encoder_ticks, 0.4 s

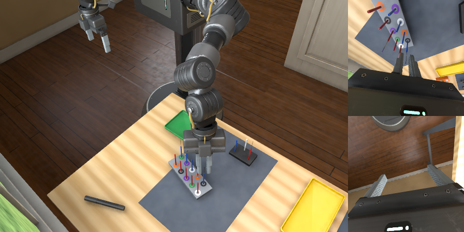R joints 135 -16 -121 77 -54 51 -172, 492 84 194, 0 0 -100, 0 100 0, 110. L joints -56 130 24 53 -58 26 142, 572 720 100, 21 23 -95, -73 68 0, 15. Torso joints 611. Camera 901 1006 812, -42 -52 -74, -73 68 -5
3580,1862,673,2923,1432,2630,91,110,1411,3529,2324,2646,1393,2347,3660,15,611

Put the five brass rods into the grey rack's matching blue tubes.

3580,1861,671,2921,1432,2631,90,110,1410,3576,2295,2561,1371,2426,3626,15,610
